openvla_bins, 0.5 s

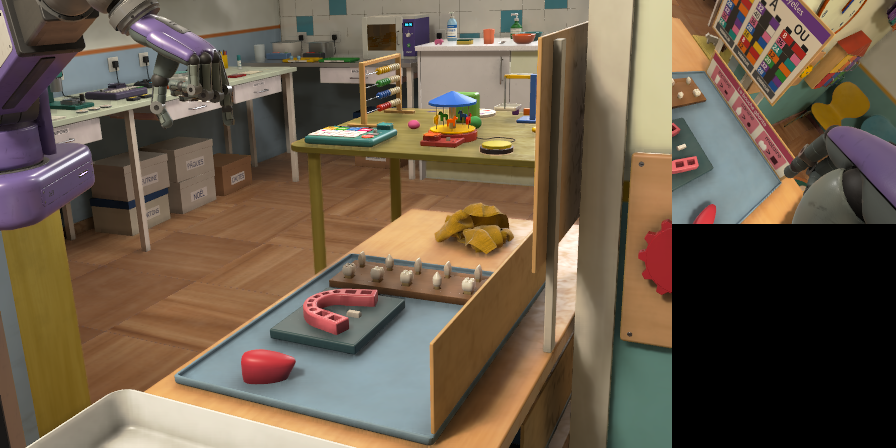R -180 -138 1007, 4 95 30, 99 0 -14, 41, tips 15 7 122, 15 90 122, 6 37 87, -9 32 78, -18 33 70. Base. Camera 539, -5 -95 -30

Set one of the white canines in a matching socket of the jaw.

192 137 197 128 139 131 62 128 133 128 128 115 129 128 128 128 128 128 128 128 128 128 128 128 128
